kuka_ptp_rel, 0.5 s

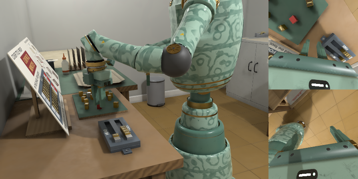R joints -28 53 6 113 74 -89 41, 250 -442 745, 0 1 -100, -1 -100 -1, 110. L joints 37 52 -33 106 105 -127 -55, 437 343 888, -1 0 -100, -73 68 1, 26. Torso joints 338. Base. Camera 270 1151 1181, 5 -95 -29, -100 -3 -5

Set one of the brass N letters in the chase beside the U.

R: PTP_REL {A1 0.06, A2 -0.12, A3 -0.14, A4 -0.09, A5 -0.18, A6 0.05, A7 -0.03}
L: PTP_REL {A1 8.27, A2 -18.91, A3 -3.35, A4 -13.37, A5 -6.36, A6 -7.61, A7 -37.61}
SET_torso({t1 1.0})
